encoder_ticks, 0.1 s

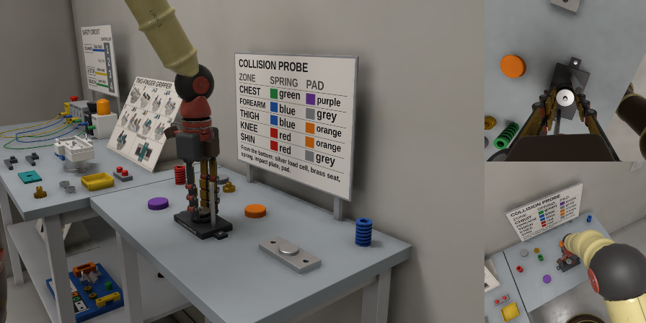R joints -12 31 31 90 0 28 60, 592 116 45, 0 0 -100, -74 -67 0, 38. Torso joints 327. Camera 467 -797 422, 23 93 -28, 97 -24 -3
1916,2404,2397,3067,2049,2367,2726,38,327

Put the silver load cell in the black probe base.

1916,2405,2397,3066,2048,2366,2727,54,327
